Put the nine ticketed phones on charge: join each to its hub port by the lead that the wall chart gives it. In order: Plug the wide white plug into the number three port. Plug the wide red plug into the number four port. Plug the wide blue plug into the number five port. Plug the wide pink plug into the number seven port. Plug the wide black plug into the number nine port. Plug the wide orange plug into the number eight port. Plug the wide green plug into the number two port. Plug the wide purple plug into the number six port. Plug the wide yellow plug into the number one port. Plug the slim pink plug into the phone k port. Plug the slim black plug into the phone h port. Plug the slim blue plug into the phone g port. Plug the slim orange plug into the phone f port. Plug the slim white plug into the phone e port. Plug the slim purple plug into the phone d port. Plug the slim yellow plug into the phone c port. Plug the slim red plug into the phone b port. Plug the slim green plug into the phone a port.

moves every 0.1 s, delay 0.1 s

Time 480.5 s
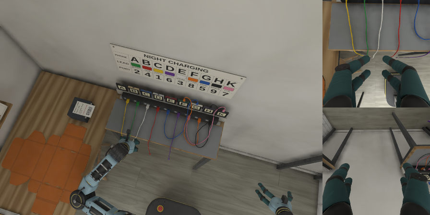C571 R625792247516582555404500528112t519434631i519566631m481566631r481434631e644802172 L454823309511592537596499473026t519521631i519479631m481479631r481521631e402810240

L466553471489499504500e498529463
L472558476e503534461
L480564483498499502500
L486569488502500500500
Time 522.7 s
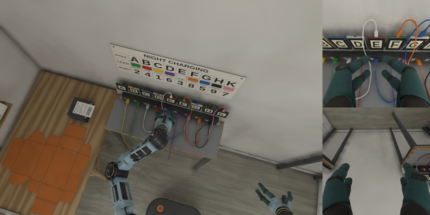C571 R625793247516582555404500528112t519434631i519566631m481566631r481434631e644802172 L503806341517567573597502475026t519521631i519479632m481479631r481521631e440815272

L500493439475501505500e500470509
L500498440476501506500e495466507
L499505441477501505500e489467503
L498518444479500505500e487480499
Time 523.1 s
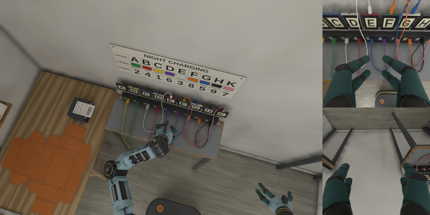C571 R625793247516582555404500528112t519434631i519566631m481566631r481434631e644802172 L503805322514582555596501473026t519521631i519479632m481479631r481521631e439808274

L497531445482500504500e487496495
L497542447484500504500e489509493
L497549448485500504500
L498552448486500503500
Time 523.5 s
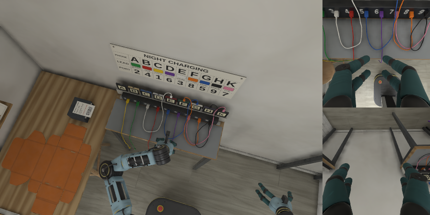C571 R625793247516582555404500528112t519434631i519566631m481566631r481434631e644802172 L503813305510592538596501473026t519521631i519479632m481479631r481521631e435805272

L498554450488500503500
L498557456490500502500
L499561463493500502500
L500565474497500501500
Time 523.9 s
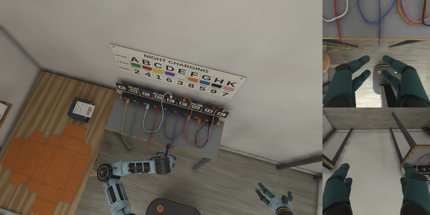C571 R625793247516582555404500528112t519434631i519566631m481566631r481434631e644802172 L502830289507596526596500473026t519521631i519479632m481479631r481521631e431812269

L500568482500500500500
L500571489503500499500
L501572492505501498500
L501573495506501497500e486517478
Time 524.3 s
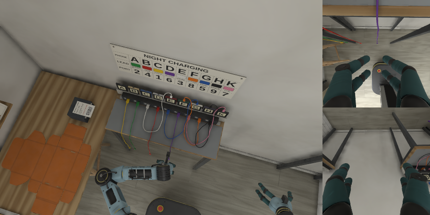C571 R625793247516582555404500528112t519434631i519566631m481566631r481434631e644802172 L503852283506597525596501473026t519521631i519479632m481479631r481521631e427821262

L502573496508501497500
L501573499510500497500
L502572501513500496500
L502572505517500495500e497532467
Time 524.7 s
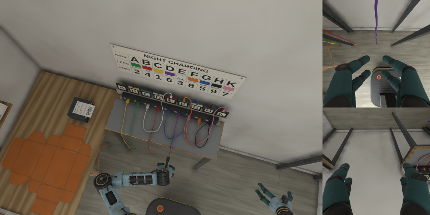C571 R625793247516582555404500528112t519434631i519566631m481566631r481434631e644802172 L504875282508595532596501473026t519521631i519479632m481479631r481521631e423827256

L503571508520501494500e500539458
L503570510522500494500e505544451
L504568511522498494500e513545447
L506564512520493495500e525546446
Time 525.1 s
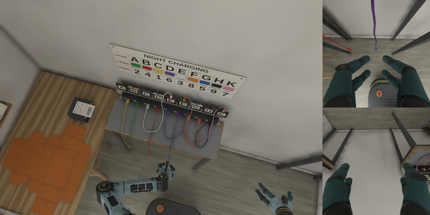C571 R625793247516582555404500528112t519434631i519566631m481566631r481434631e644802172 L505898285513586549597500474026t519521631i519479632m481479631r481521631e424838245

L507560513518489496500e537545446
L507554513515486498500e546540450
L507547512512485499500e550533458
L506536509508487499500e546524466
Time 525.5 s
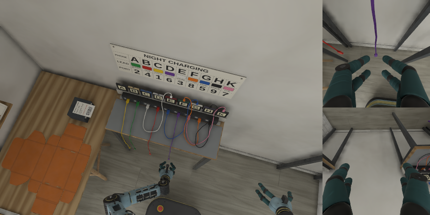C571 R625793247516582555404500528112t519434631i519566631m481566631r481434631e644802172 L508917290511575566599500483026t519521631i519479632m481479631r481521631e433852229

L505526505506490499500e538517473
L502515502503493499500e525510482
hold
L500502501501498500500
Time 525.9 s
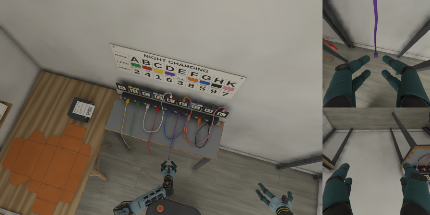C571 R625793247516582555404500528112t519434631i519566631m481566631r481434631e644802172 L509927293503570572600500495026t519521631i519479632m481479631r481521631e446859219

hold
hold
L499500500
hold
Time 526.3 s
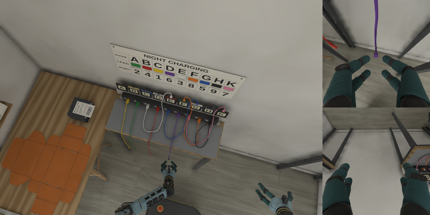C571 R625793247516582555404500528112t519434631i519566631m481566631r481434631e644802172 L509927293502569572600500497026t519521631i519479632m481479631r481521631e447859218

L499502502501500500500e504501496
L499505505502500499500e509503492
L500510508504500499500e517505485
L500513512507500499500e527506479
L500514514508500499500e535505475
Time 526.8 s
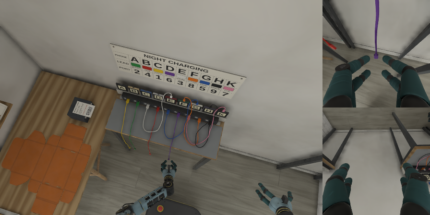C571 R625793247516582555404500528112t519434631i519566631m481566631r481434631e644802172 L509929295503568574600499497026t519521631i519479632m481479631r481521631e450860216

L499515511507501499500e539503474
L498513505e532501479
L498509501e523500485
L498505499501500500500
